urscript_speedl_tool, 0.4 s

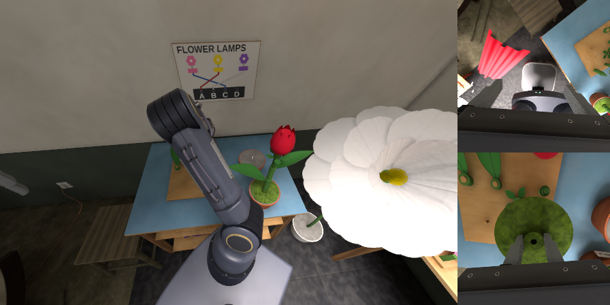R -109 628 508, 0 100 0, 94 0 33, 35. L -439 267 94, 0 100 0, 57 0 82, 110. Base. Head -55 48. Camera 804, 0 75 66, 100 0 0

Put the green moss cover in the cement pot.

speedl(in_tool([0.006, 0.227, -0.037, 0.00, -0.01, 0.48]), a=5) # right
rq_move(196) # right
speedl(in_tool([0.000, 0.000, 0.000, 0.00, 0.00, 0.00]), a=5) # left
rq_move(0) # left
set_base([0.000, 0.000, 0.000])
set_head([0.00, 0.00])
